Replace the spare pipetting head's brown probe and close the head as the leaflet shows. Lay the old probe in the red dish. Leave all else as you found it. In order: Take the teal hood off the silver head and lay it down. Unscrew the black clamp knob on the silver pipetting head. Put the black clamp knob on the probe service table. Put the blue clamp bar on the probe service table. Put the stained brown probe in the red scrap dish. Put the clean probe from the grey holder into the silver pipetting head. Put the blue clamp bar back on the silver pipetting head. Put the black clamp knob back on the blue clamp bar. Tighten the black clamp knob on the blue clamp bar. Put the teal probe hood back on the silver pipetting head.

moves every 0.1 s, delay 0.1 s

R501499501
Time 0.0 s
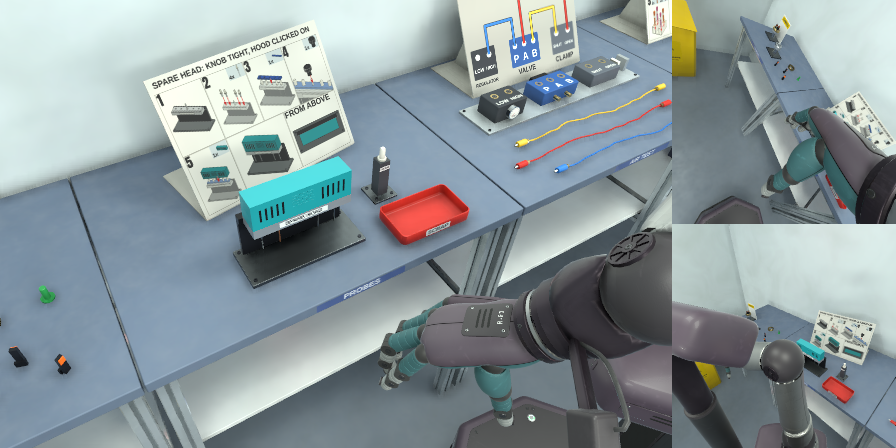C545 R530622313500600500407500536096t515488623i521606624m504606625r487607622l472604602e619541362

B501503497
B505509488
R500500500 B510518475
B516528462
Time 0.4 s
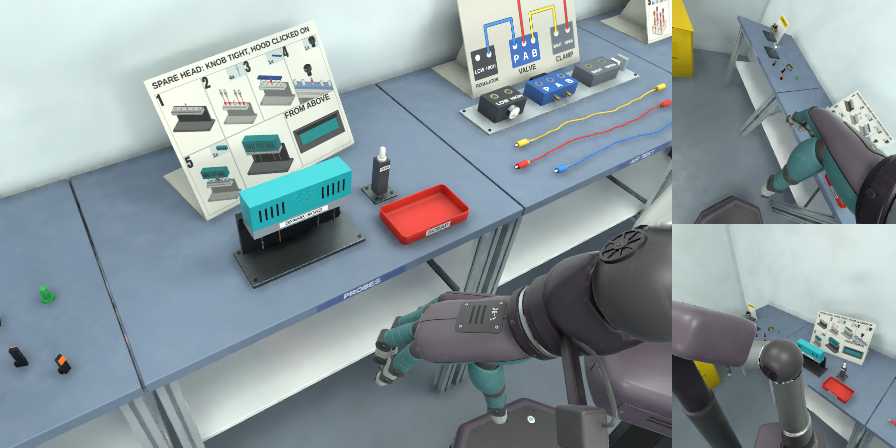C545 R525621314500600500408500539096t515488623i521606624m504606625r487607622l472604602e615541360

B521536451
B525542442
B528547435
B530551429
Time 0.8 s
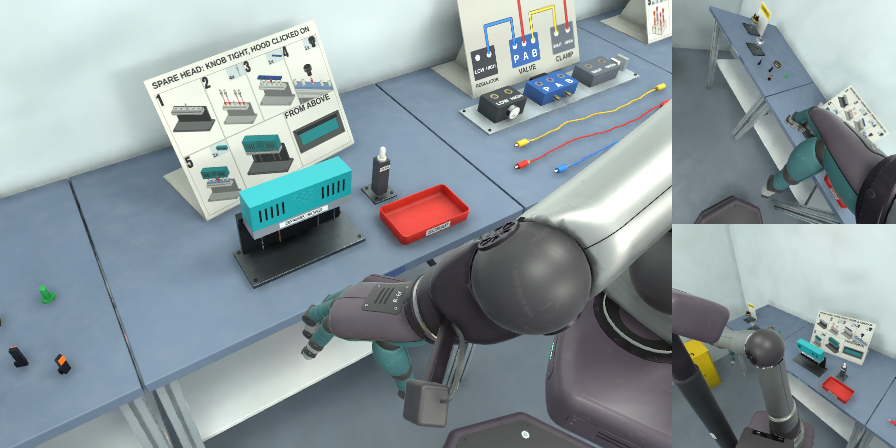C545 R502622321500600500416500554096t515488623i521606624m504606625r487607622l472604602e599541351

B532554425
B534555424
B534554425
B532551427
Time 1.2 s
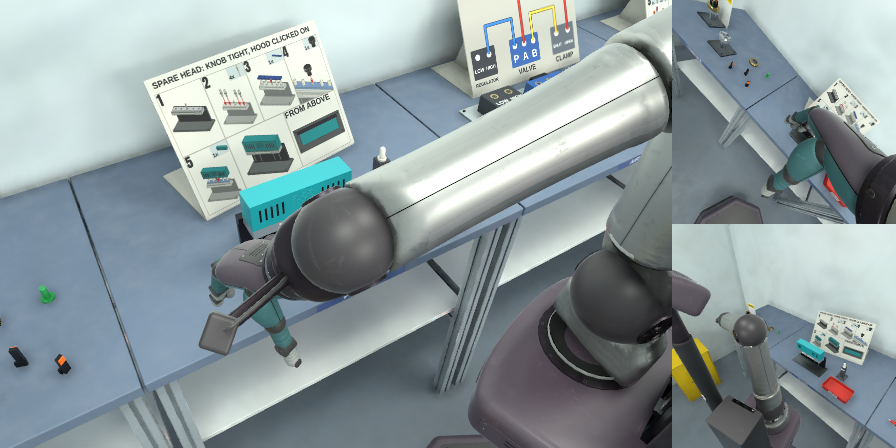C545 R473622337500600500430500572096t515488623i521606624m504606625r487607622l472604602e575541345

B529548432
B526544439
B522538448
B517530458
